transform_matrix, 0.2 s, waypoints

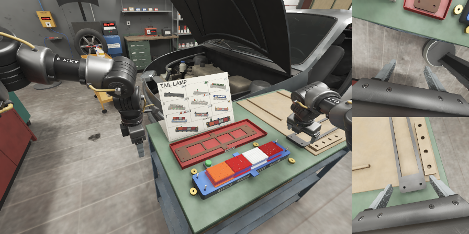R 740 -529 67, 30 -46 -84, -84 -54 0, 96. L 510 199 133, 0 0 -100, -85 -53 0, 74. Base. Camera 137 10 556, 80 10 -59, 12 -99 0
right matrix: 0.451 -0.842 0.296 0.740 -0.707 -0.539 -0.457 -0.529 0.544 -0.003 -0.839 0.067; gripper: 0.096
left matrix: 0.526 -0.850 0.002 0.510 -0.850 -0.526 0.002 0.199 0.000 -0.003 -1.000 0.133; gripper: 0.074
base: 0.000 0.000 0.000

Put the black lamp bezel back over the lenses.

right matrix: 0.451 -0.842 0.295 0.740 -0.707 -0.539 -0.457 -0.528 0.544 -0.003 -0.839 0.061
left matrix: 0.525 -0.851 0.002 0.510 -0.851 -0.525 0.003 0.199 -0.002 -0.003 -1.000 0.133
